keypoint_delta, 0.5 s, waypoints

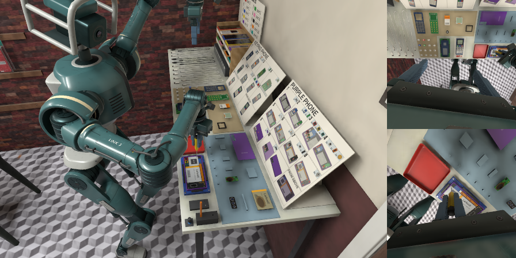R 0 679 706, 0 100 0, 88 0 -48, 13. L 3 375 1029, 0 100 0, -11 0 -99, 110. Base. Camera 776, -1 65 76, 100 2 0

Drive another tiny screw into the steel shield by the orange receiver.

R500504500518500502481500499 L500500500 B500500500
